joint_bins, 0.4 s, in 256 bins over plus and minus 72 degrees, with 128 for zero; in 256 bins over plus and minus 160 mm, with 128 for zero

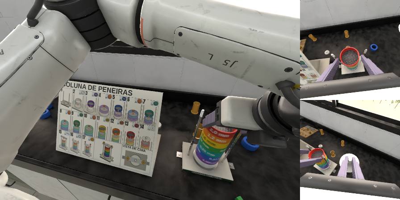R joints 118 70 -89 109 -78 65 8, 534 -244 1207, 61 42 -67, 57 -82 0, 16. L joints 125 -2 -97 100 -92 91 112, 448 -53 1118, 60 13 -79, 21 -98 0, 89. Torso joints 378. Base. Head 25 34. Camera 150 38 1365, 75 35 -57, 43 -90 0

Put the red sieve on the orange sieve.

128 128 128 129 127 128 130 22 134 139 137 134 139 136 124 177 128 128 128 128 128 128
